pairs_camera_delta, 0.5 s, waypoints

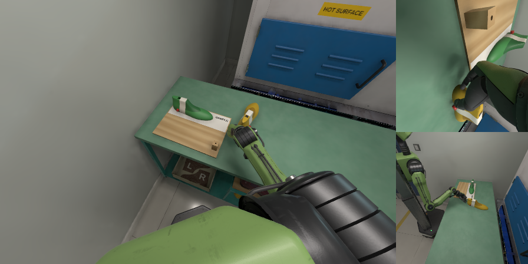R 229 -1 745, 68 -11 73, -73 -15 66, 15, tips 15 26 125, 16 68 125, 7 43 74, -10 40 66. Base. Camera 657, 0 -56 -83

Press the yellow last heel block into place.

position x=+4 y=-5 z=+4 rotation rx=+0.4 ry=+0.3 rz=-0.3 grip=-1 thumb thumb_x=+0 thumb_y=+0 thumb_z=+0 index index_x=+0 index_y=+0 index_z=+0 middle middle_x=-1 middle_y=+0 middle_z=+0 ring ring_x=+0 ring_y=+0 ring_z=+0 | base forward=+0 left=+0 turn_left=+0.0
